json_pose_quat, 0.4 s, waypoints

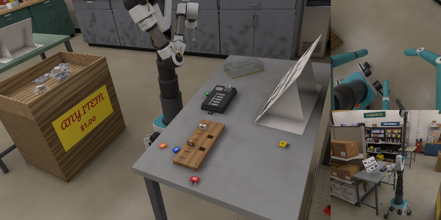R 41 270 956, -41 39 -83, 88 40 -25, 90, tips 0 -51 200, 45 26 199, -44 26 200. Base. Camera 1035 -1349 1636, -53 64 -55, 82 55 -15
{"arm": {"position": [0.041, 0.270, 0.956], "rotation": [0.290, -0.546, -0.785, -0.044], "gripper": 0.090, "thumb": [0.000, -0.051, 0.200], "index": [0.045, 0.026, 0.199], "middle": [-0.044, 0.026, 0.200]}, "base": [0.000, 0.000, 0.000]}

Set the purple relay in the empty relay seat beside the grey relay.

{"arm": {"position": [0.041, 0.269, 0.846], "index": [0.045, 0.025, 0.199], "middle": [-0.044, 0.025, 0.199]}}
